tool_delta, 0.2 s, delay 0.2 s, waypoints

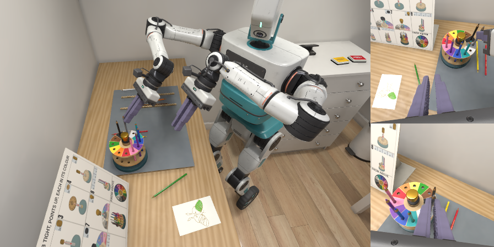R -224 608 622, -59 74 -34, -49 1 87, 7. L -19 554 534, -50 83 -27, -48 0 88, 13. Base. Camera 1640, 1 71 70, 100 -2 0

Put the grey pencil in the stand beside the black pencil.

R489500512499502499493 L499500500500500500500 B500500500
